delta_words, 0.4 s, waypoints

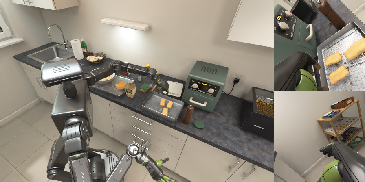R 183 802 332, 89 43 17, 19 0 -98, 96, tips 15 -12 123, 21 106 124, 4 106 126, -13 107 121, -27 101 104. L 221 792 941, 4 98 20, -97 -1 25, 30, tips 15 -15 124, 15 -78 125, 6 -43 74, -10 -41 66, -21 -39 59. Base. Camera 911, 0 63 77, 100 -1 0

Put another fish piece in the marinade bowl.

R left 1 up 1 away 1t500499500i500500500m500500500r500499500l499503498 L left 94 up 33 away 100 tipaway 1 ccw 12 tipleft 3t501500499i500500500m500500500r500500500l500500499 B500500500
